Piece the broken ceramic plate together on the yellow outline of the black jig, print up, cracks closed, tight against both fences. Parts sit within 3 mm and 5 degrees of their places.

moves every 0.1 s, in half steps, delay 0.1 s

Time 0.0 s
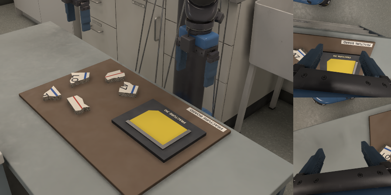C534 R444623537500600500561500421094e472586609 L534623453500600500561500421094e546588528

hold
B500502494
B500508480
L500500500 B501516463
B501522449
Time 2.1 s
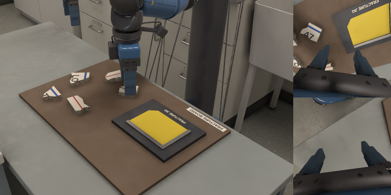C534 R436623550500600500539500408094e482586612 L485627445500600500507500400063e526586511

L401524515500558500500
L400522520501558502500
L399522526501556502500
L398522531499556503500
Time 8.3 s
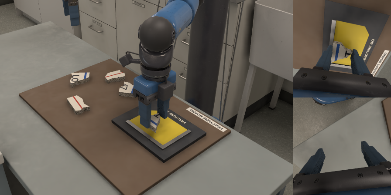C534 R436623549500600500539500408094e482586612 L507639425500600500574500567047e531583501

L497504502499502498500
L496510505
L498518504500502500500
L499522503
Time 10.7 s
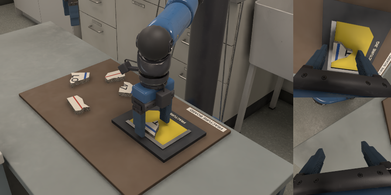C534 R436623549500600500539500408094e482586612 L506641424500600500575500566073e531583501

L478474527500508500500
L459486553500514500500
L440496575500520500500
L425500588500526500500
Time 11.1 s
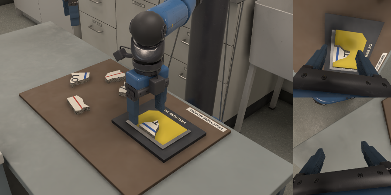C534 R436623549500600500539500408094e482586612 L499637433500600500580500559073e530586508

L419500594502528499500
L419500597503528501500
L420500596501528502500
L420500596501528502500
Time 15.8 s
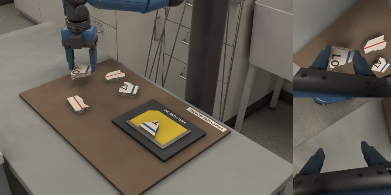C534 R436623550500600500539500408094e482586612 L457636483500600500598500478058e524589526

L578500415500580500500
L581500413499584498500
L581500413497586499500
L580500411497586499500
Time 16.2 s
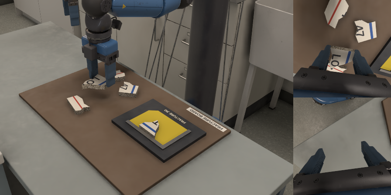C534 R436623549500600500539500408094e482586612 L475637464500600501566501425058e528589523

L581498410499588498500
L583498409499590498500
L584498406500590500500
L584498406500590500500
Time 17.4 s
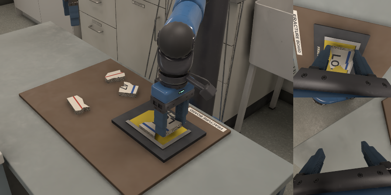C534 R436623549500600500539500408094e482586612 L517638417500600501425501434058e534580495

hold
L499498503500500500500
hold
hold
L502504499
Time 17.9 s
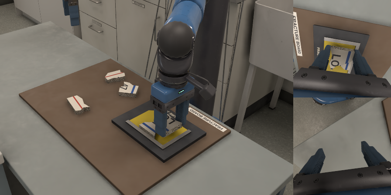C534 R436623549500600500539500408094e482586612 L517638418500600500425500434058e534581496

L502508499500498500500
L500514500
L501520502
L500518500
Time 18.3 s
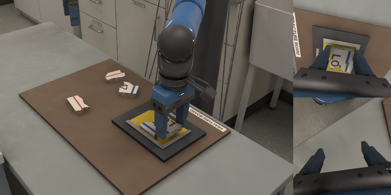C534 R436623549500600500539500408094e482586612 L517641417500600500425500434058e534580496

L499512498
L495504493
L493502490
L492498491
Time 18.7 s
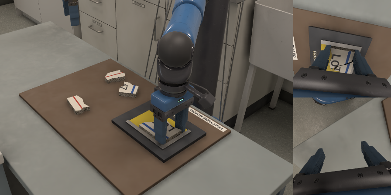C534 R436623549500600500539500408094e482586612 L517643416500600500425500434058e533579494

L495498496
hold
hold
L499500498500500500510
hold
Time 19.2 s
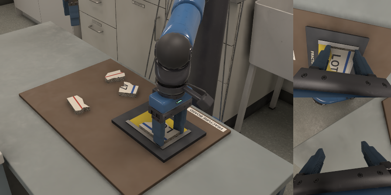C534 R436623549500600500539500408094e482586612 L516643416501600500425501433058e533579493

hold
hold
L500494500
L501476502
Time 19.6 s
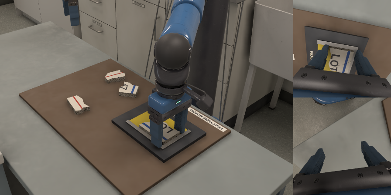C534 R436623549500600500539500408094e482586612 L516643415501600500425501433068e533579493

L499466506500496500500
L495470513500484500500
L486480529500466500500
L475490549500444500500
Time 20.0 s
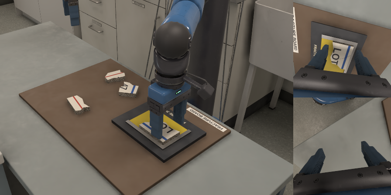C534 R436623549500600500539500408094e482586612 L514637419500600500435500424068e533581496

L469498565500426500500
L464500575500414500500
L463500581500408500500
L462500582501406502500
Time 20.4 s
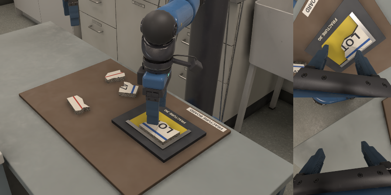C534 R436623549500600500539500408094e482586612 L507637434501600500491500400068e533586509

L461500580501406502500
L462500579500404500500
L462500579500404500500
L461500580501406502500
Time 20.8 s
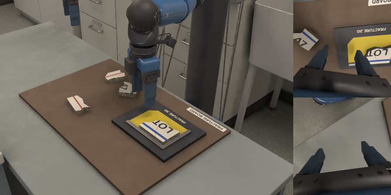C534 R436623549500600500539500408094e482586612 L498637452500600499559499419068e535590522

L464500578503410501500
L468500570503418501500
L472504558500430500500
L478512542500448500500
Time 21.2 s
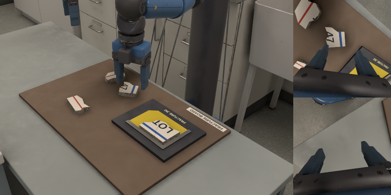C534 R436623550500600500539500408094e482586612 L491637467501600500595499468068e537592531

L486514526501468502500
L496510512501486502500
L499502503
hold
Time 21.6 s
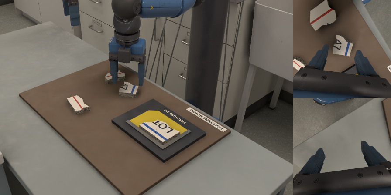C534 R436623549500600500539500408094e482586612 L489639471500600500598500482068e538592533

L500498500500500500500
L500500500
L500504500
L500514500
L500524500
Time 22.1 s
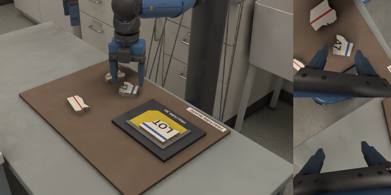C534 R436623549500600500539500408094e482586612 L489640471500600500598500482068e538592533

L500528500
L501524502
L500516500
L500508500
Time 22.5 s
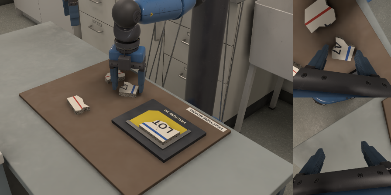C534 R436623549500600500539500408094e482586612 L489646471500600500598500482068e539592533

L500502500
hold
hold
L500500500500500500472
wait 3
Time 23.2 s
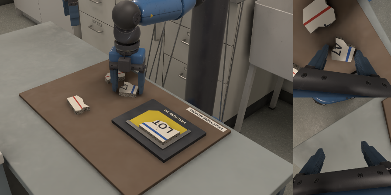C534 R436623549500600500539500408094e482586612 L489646471500600500598500482062e539592533

hold
hold
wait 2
L500492500
L500476500
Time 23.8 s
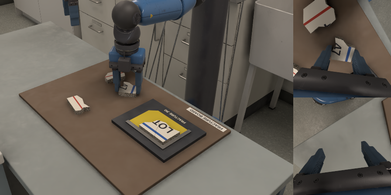C534 R436623549500600500539500408094e482586612 L489646471500600500598500482053e539592533

L501462497500504500500
L503456491500514500500
L506462481500532500500
L510478469500556500500
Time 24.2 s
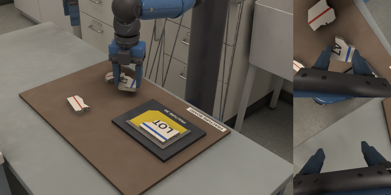C534 R436623549500600500539500408094e482586612 L489638469500600500597500474053e537592531

L512494458500576500500
L514500449500588500500
L515500448500592500500
L515498448500594500500
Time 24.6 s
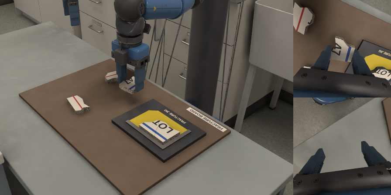C534 R436623549500600500539500408094e482586612 L492637460500600500566500425053e535591525

L515498448500594500500
L515498448500594500500
L515498448498594501500
L515498448498594501500
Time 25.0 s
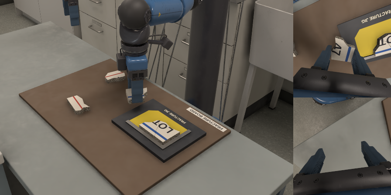C534 R436623549500600500539500408094e482586612 L495637448500600501501501400053e532589517

L515498451497592499500
L514498454499584498500
L511500463500570500500
L508506473500550500500
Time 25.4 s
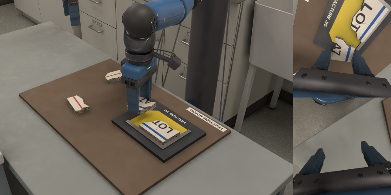C534 R436623549500600500539500408094e482586612 L499637438500600501440501420053e530586509

L506508484500532500500
L503504493
L502500499498504501500
hold
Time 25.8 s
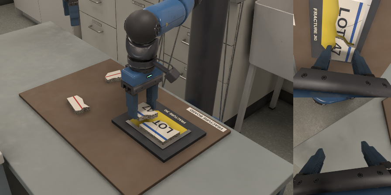C534 R436623549500600500539500408094e482586612 L499638434500600501425500434053e530586508

hold
L500502500
L500508500
L500516500
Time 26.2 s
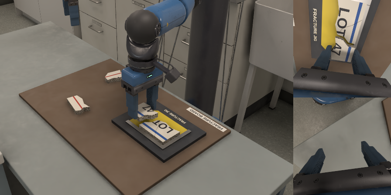C534 R436623549500600500539500408094e482586612 L500639434500600500425500434053e530586508

L500522500
L500518500
L502510499
L501504497
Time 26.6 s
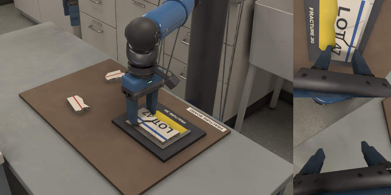C534 R436623549500600500539500408094e482586612 L499643434500600500425500434053e530586508

L499500496
L499498496
L499498496
hold
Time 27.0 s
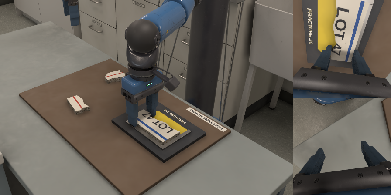C534 R436623549500600500539500408094e482586612 L499643433500600500425500434053e530585507

hold
L501500497500500500534
hold
hold
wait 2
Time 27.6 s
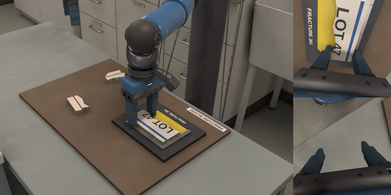C534 R436623550500600500539500408094e482586612 L499643433500600500425500434070e530585507

hold
hold
hold
L500488500
L500472500
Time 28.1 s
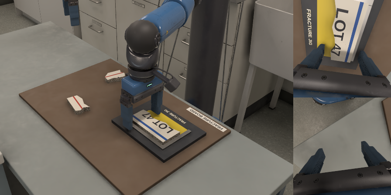C534 R436623549500600500539500408094e482586612 L500643433500600500425500434087e530585507

L494466502500494500500
L481472508500484500500
L461482517500466500500
L435492525500446500500
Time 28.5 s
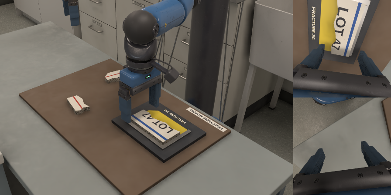C534 R436623549500600500539500408094e482586612 L497637434500600500432500427087e529585507

L416498533500430500500
L404500537500420500500
L401500539500416500500
L401500539500414500500
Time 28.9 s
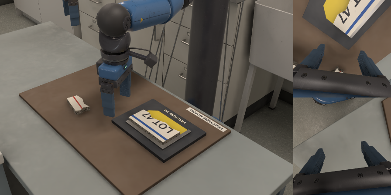C534 R436623549500600500539500408094e482586612 L478637441500600500479500402087e521583508

L407500537500418500500
L416500533501426502500
L432504528501440502500
L452512518500458500500
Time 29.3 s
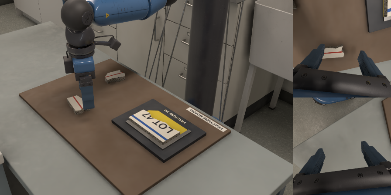C534 R436623549500600500539500408094e482586612 L458637449500600500536500407087e512580507

L472514512500476500500
hold
L500500500501498502500
hold
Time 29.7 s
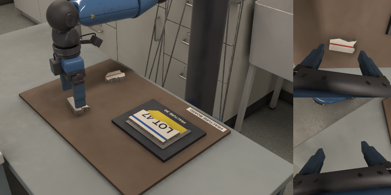C534 R436623549500600500539500408094e482586612 L453639451501600500550500414087e510579507

hold
L501510502
L501522502
L500528500
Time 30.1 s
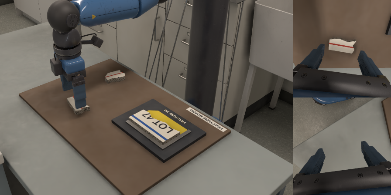C534 R436623549500600500539500408094e482586612 L453641451500600501551500414087e510579507

L500526500
L500518500
L500510500
L500504500
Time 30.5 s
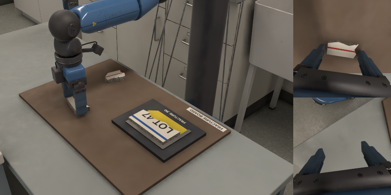C534 R436623549500600500539500408094e482586612 L453646451500600501550500414087e510579506

hold
hold
L501500502498500501472
hold
hold
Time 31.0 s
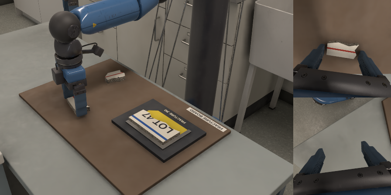C534 R436623549500600500539500408094e482586612 L453646451500600500550500414087e510579507

hold
hold
hold
hold
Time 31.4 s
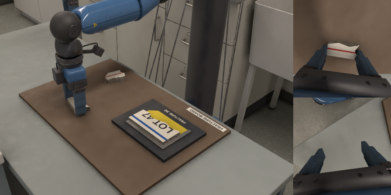C534 R436623549500600500539500408094e482586612 L453646451500600500550500414072e510579507

hold
L500490500
L500472500
L506460498500492500500
L514454495500480500500
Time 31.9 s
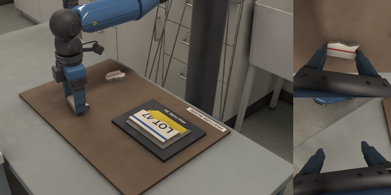C534 R436623549500600500539500408094e482586612 L453642451500600500551500414072e511580507

L530464491500458500500
L549482486502430499500
L564498480502412499500
L571500476500402500500
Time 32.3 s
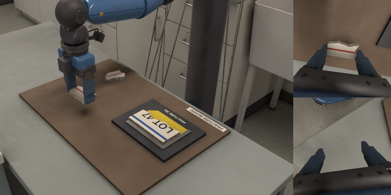C534 R436623549500600500539500408094e482586612 L461637449500600500581500441072e516582508

L575500478499396498500
L576498477499394498500
L575498478500394500500
L575498478500394500500
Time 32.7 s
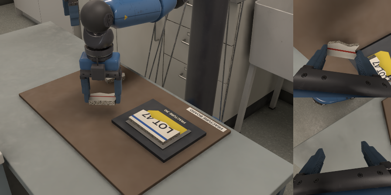C534 R436623549500600500539500408094e482586612 L479637443500600500597500526072e524585509

L575500478500394500500
L575500475500394500500
L576500477500394500500
L575498478499394498500
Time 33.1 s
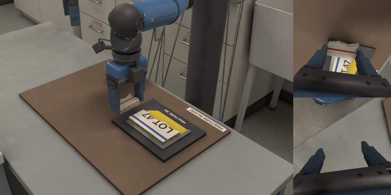C534 R436623549500600500539500408094e482586612 L494637438500600500557500582072e530586510

L575498478499394498500
L573498476500394500500
L570498479500400500500
L564498480500410500500
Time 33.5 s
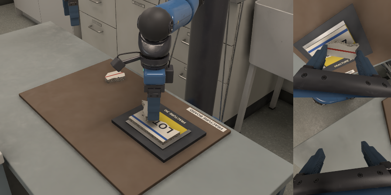C534 R436623549500600500539500408094e482586612 L510637433500600500480500598072e535586509

L552502484500426500500
L535508488499448498500
L520508494499468498500
L509502499
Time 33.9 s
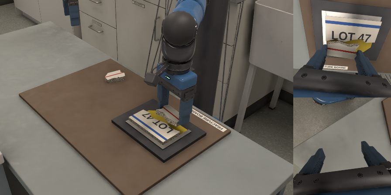C534 R436623549500600500539500408094e482586612 L520638430500600500436500577072e537586508

hold
hold
L498504501
L499510498
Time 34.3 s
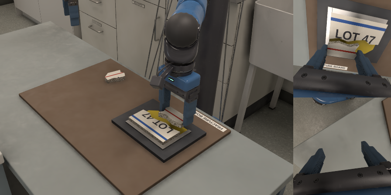C534 R436623549500600500539500408094e482586612 L521639430500600500434500575072e537586508

L499518498
L500522500500498500500
L500518500
L500510500500500500500
